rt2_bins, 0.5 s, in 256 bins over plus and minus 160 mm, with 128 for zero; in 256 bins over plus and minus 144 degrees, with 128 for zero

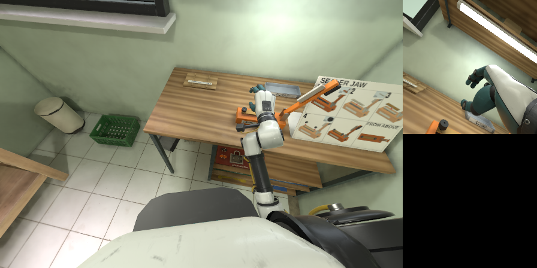R 523 -286 995, 81 -7 -58, 57 -13 81, 37, tips 15 21 124, 24 73 125, 6 73 125, -10 40 66, -22 39 60. Base. Head -6 55. Camera 78 -11 1436, 54 -6 -84, -11 -99 0

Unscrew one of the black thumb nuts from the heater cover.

0 116 114 118 126 132 122 156 128 128 128 128 128 128 128 128 128 128 128 128 128 128 128 128 128 128 128 128
